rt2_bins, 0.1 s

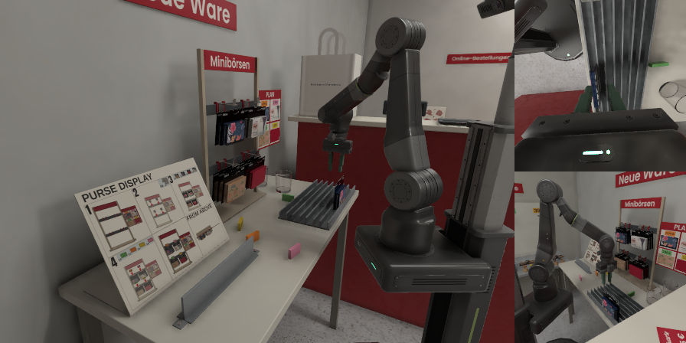R 186 -369 184, 1 0 -100, 87 -50 1, 30. Base. Camera 534 813 524, -2 -96 -29, -100 2 1

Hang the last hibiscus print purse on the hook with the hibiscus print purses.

0 122 126 124 128 128 128 186 128 128 128
